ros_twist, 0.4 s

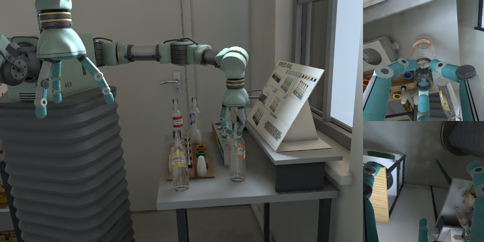R 378 -359 400, 0 0 -100, 0 100 0, 142, tips 0 -82 147, 71 41 147, -71 41 147. L 638 141 189, 0 0 -100, 58 -81 0, 24, tips 0 20 147, 17 -10 148, -18 -10 147. Base. Camera 828 -875 516, -35 90 -27, 94 34 -7

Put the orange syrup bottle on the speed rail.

right_twist: {linear: {x: 0.000, y: 0.000, z: 0.000}, angular: {x: 0.00, y: 0.00, z: 0.00}}
right_gripper: {position: 0.142}
right_thumb: {thumb_x: 0.000, thumb_y: 0.000, thumb_z: 0.000}
right_index: {index_x: 0.000, index_y: 0.000, index_z: 0.000}
right_middle: {middle_x: 0.000, middle_y: 0.000, middle_z: 0.000}
left_twist: {linear: {x: 0.000, y: 0.000, z: 0.000}, angular: {x: 0.00, y: 0.00, z: 0.00}}
left_gripper: {position: 0.007}
left_thumb: {thumb_x: 0.000, thumb_y: -0.018, thumb_z: -0.010}
left_index: {index_x: -0.025, index_y: 0.014, index_z: -0.017}
left_middle: {middle_x: 0.024, middle_y: 0.012, middle_z: -0.014}
cmd_vel: {linear: {x: 0.000, y: 0.000}, angular: {z: 0.000}}
